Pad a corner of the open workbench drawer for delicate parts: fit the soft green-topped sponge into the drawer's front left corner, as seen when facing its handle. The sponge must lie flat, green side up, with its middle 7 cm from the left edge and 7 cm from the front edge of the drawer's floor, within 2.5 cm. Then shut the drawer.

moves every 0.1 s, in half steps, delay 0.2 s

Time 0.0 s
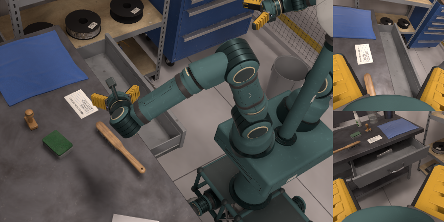C551 R607759583407532482480498598087e703693546 L490760474479542588595490528087e569697455

hold
L489510496498496500500
L474528491494490499500
L457550486490482500500
L441566481488476500500
L431576479485472499500
L428578477483472497500
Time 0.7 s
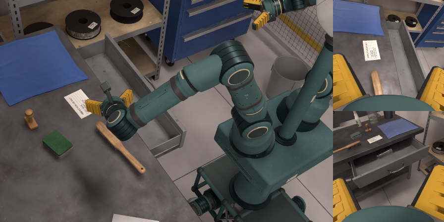C551 R607759583407532482480498598087e703693546 L482769472469547583592492539087e564699453

L428580475483472497500
L428582475483470497500
L430584477485470497500
L433584479485472497500
L439584479485474495500
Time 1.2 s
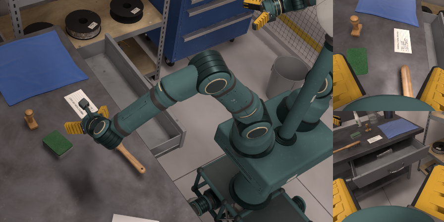C551 R607759583407532482480498598087e703693546 L464790466453558566579495561087e550708452

L446586482487476494500
L458576486489480496500
L471558489491486498500
L485534495496492499500
L493516497498496500500
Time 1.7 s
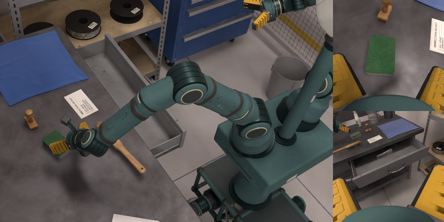C551 R606759583407532482480498598087e703693546 L451809462445566551567499574087e538719451

L498504500
hold
hold
hold
L486518511
L472538522
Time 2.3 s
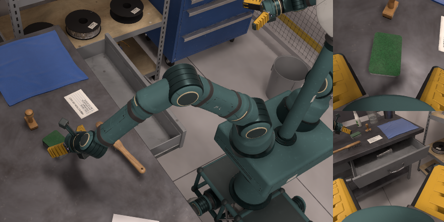C551 R607759583407532482480498598087e703693546 L450811462444567549566500575087e537720451

L463556532
L465558527
L474552521
L481544516
L489524508
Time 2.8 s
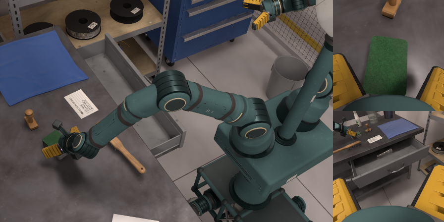C551 R607759583407532482480498598087e703693546 L443824468444567549566500575087e529731453

L496508503
hold
L502500500500498500460
hold
L500500500500500500500
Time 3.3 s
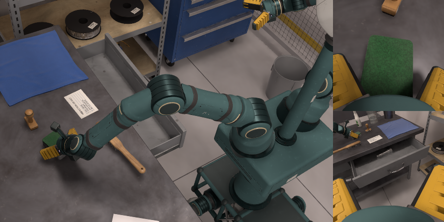C551 R607759583407532482480498598087e703693546 L441827469444567549566500575087e527733453

hold
hold
hold
L500500500
L502484500500498500496
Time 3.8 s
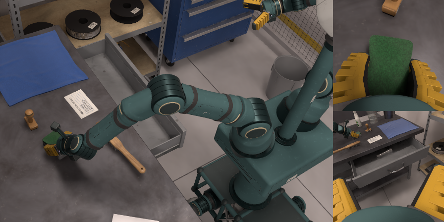C551 R607759583407532482480498598087e703693546 L441827469444567549566500575050e527733453

L502466502
L507448505500492500500
L510444508500488500500
L512450508500486500500
L509464506500490500500
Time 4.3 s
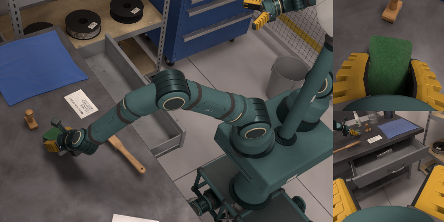C551 R607759583407532482480498598087e703693546 L443818470441567546562500579049e532726454

L505482503500494500500
L500494502
hold
hold
L502498500500492498500
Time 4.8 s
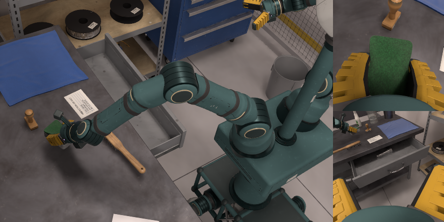C551 R607759583407532482480498598087e703693546 L444813471439567543558500582049e535722455

L506496501497482496500
L509494506497470496500
L514492508497464496500
L516492509497462494500
L520494508499462494500
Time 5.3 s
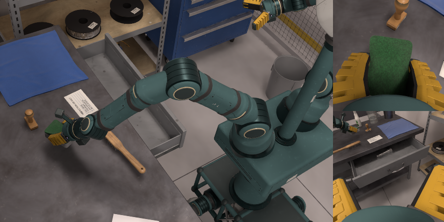C551 R607759583407532482480498598087e703693546 L446812471434568530541500591049e537718457

L520496510499464494500
L522496510499464494500
L522494510499464496500
L522494510499464496500
L525496511500464498500
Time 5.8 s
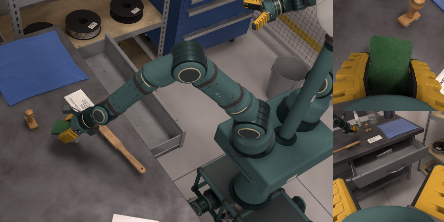C551 R607759583407532482480498598087e703693546 L451810474431572508511500599049e541712471

L531498512500462498500
L536498515500462498500
L543496520498460500500
L549498523498458502500
L554498528498458502500
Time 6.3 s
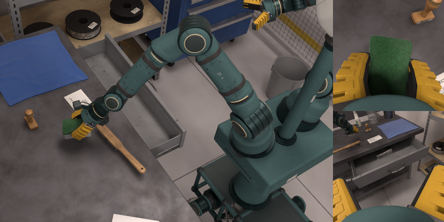C551 R607759583407532482481498598087e703693546 L460810477434574486479500598049e547711499

L556500528498458502500
L558502527496458503500
L560502527496458503500
L558502527498458502500
L560502527498458502500
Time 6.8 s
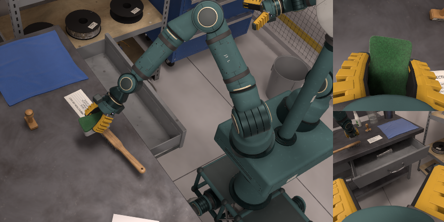C551 R607759583407532482480498598087e703693546 L475809484442572462446500584049e561718528

L558504527496460503500
L558504527496460501500
L560504527498458500500
L558502525498458500500
L558502527498460500500
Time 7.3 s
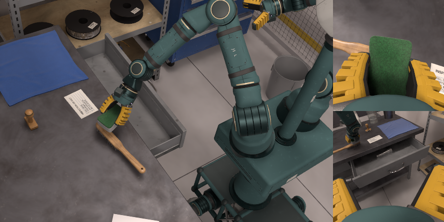C551 R607759583407532482480498598087e703693546 L490810491458570443419500559049e573722540

L559504529498460500500
L558504527498460500500
L560502527496458501500e501484485
L560502527496458501500e494480479
L560504527498458498500e487480476
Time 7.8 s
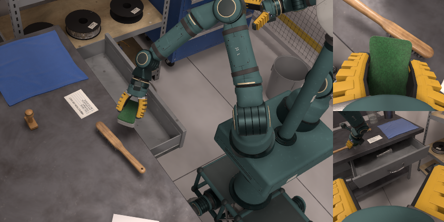C551 R607759583407532482480498598087e703693546 L506810498480569430404500528049e577720540

L556506528498460498500e481482473
L554510526498460500500e470484469
L551518523498460500500e457488466
L547528521500458498500e444494462
L541540521500458498500e429504461
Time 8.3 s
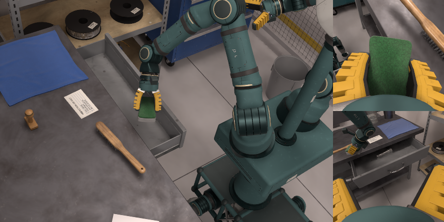C551 R607759583407532482480498598087e703693546 L521812505505567426400499493049e572715533

L534550518500458500500e419516459
L525566511500460500500e409532461
L516578507500462500500e406546465
L507572503500470500500e419548473
L500556502502478500500e443538481
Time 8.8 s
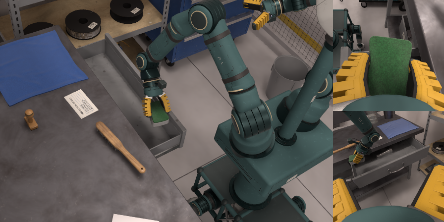C551 R607759583407532482480498598087e703693546 L529826509531566432409500459049e552721524

L500530500e469520488
hold
hold
hold
L500526500
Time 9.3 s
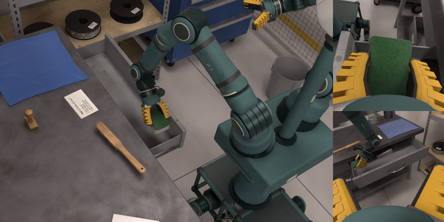C551 R607759583407532482480498598087e703693546 L529834509537567435413500450049e545726522

L500552500
L500576500e472560522
L498590502e465572521
L500596500e468580523
L500592500e474578521
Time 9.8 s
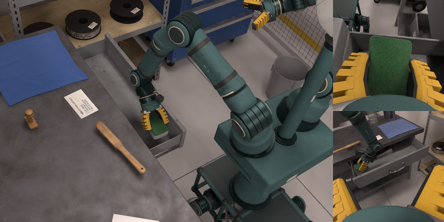C551 R607759583407532482480498598087e703693546 L529848509538566435413500450049e540737526

L500574500e480560512
L500552500500500502529
L500526500
L500508500
L500500500502500500500
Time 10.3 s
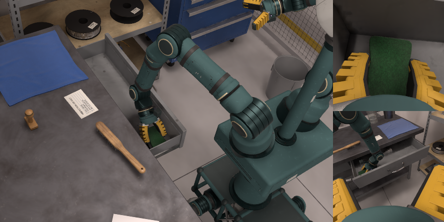C551 R607759583407532482480498598087e703693546 L529864509537566435413500450053e535752530

L500500500
hold
L500496500
L498476500
L494450503
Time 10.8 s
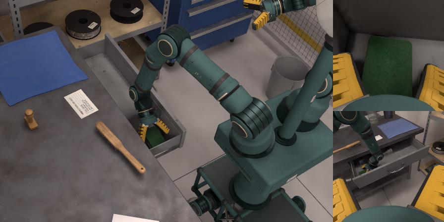C551 R607759583407532482480498598087e703693546 L529864509537567436413500450078e535751529

L489424508
L488408511
L483404518
L481408520
L483426518
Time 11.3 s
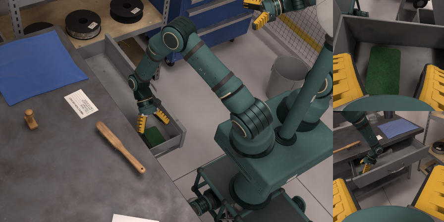C551 R607759583407532482480498598087e703693546 L526845511537567436413500450078e539736524

L486446513
L491470508
hold
L500500500
hold
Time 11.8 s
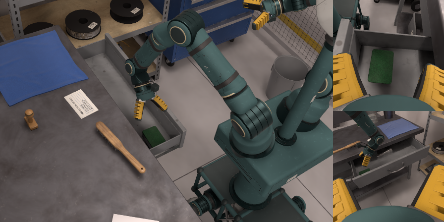C551 R607759583407532482480498598087e703693546 L523833514537567436413500450078e542729521

L501500504500500500460
L503500518500508500460
L507500537500516500460
L513500559500526500460
L517500574500532500460
L518498580500536502464
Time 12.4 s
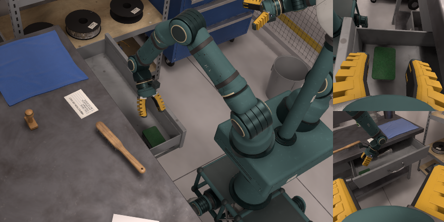C551 R607759583407532482480498598087e703693546 L525833521531567432409500459036e545729525

L519500586500538500500
L519500588500540500500
L517500586500540500500
L517498586502540500500
L519500588502538500500
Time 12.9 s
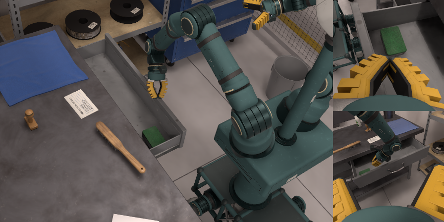C551 R607759583407532482480498598087e703693546 L529833543506567426400500492000e555733537

L519500586502538500500
L519500586500540502500
L517500586500540502500
L517502586502540500500
L514514581502538500500
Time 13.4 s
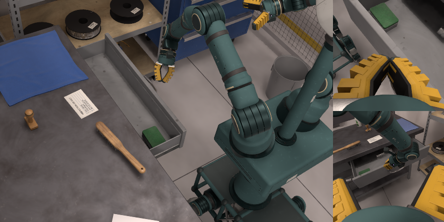C551 R607759583407532482480498598087e703693546 L534833565480567429404500527000e565738547

L511530575500538500500
L502556565500538500500
L494578550502536500500
L479592527502530500500
L466586505500522500500
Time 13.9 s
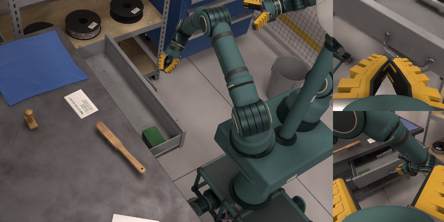C551 R607759583407532482480498598087e703693546 L536843584459568439418500557000e572750556

L456558484500512500500
L450528473502506502500
L451508469502504502500
L453502466500504500500
L441500457496506503500e481488487
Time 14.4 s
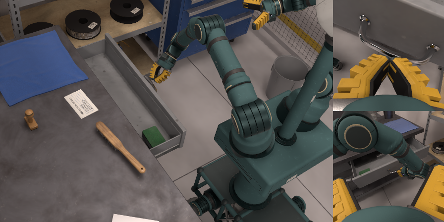C551 R607759583407532482480498598087e703693546 L526856581452568445425500566000e568758557

L422500444495508505500
L412500438495510505500
L410500436497512505500
L410500436495512505500
L412500438495510505500
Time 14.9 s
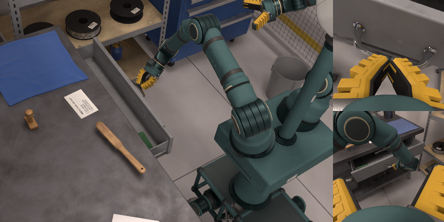C551 R607759583407532482480498598087e703693546 L509855569445565448431500572000e562755553

L412500438495510505500
L412500436495512505500
L412500438497510505500
L417502439497510505500
L426500445497508505500
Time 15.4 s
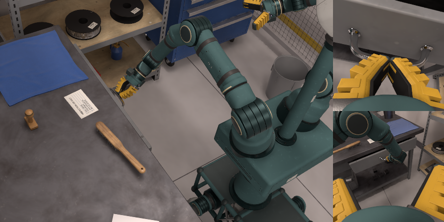C551 R607759583407532482480498598087e703693546 L488855554437561452440500580000e553755548

L438500455496506503500e479510488
L455500466498504502500
L469500476
L486502489
hold
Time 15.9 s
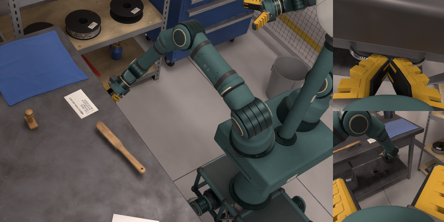C551 R607759583407532482480498598087e703693546 L474855544433559455444500583000e548756545

hold
hold
L519496513498500500510
L544492528498500500540
L571482549500500500540
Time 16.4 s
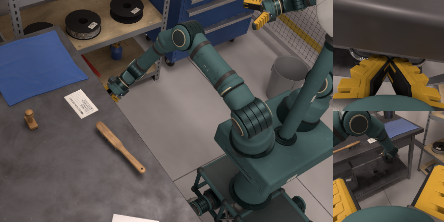C551 R607759583407532482480498598087e703693546 L475855545433559454444500583000e549756545

L580472554500500500540
L571472549500500500540
L552480535500500500540
L528490519500498500540
L509496506500498500540
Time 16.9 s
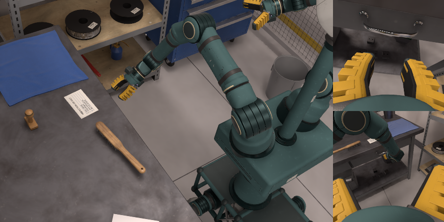C551 R607759583407532482480498598087e703693546 L491850556433559455444500583041e559749549

L500500500500500500540
L500500500500500500530
L500500500
hold
hold
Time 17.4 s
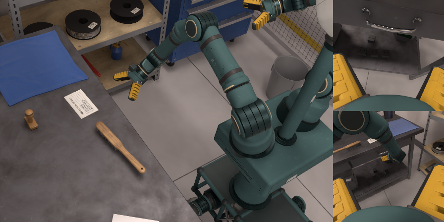C551 R607759583407532482480498598087e703693546 L493849557433559454444500583087e559749549

hold
hold
hold
hold
hold
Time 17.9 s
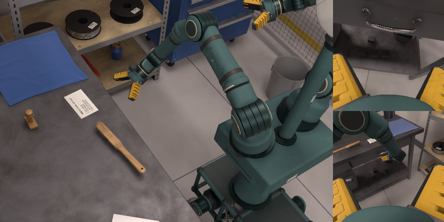C551 R607759583407532482480498598087e703693546 L493849557433559454444500583087e559749549

hold
hold
hold
hold
hold
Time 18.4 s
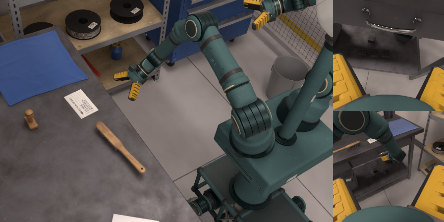C551 R607759583407532482480498598087e703693546 L493849557433559454444500583087e559749549

done
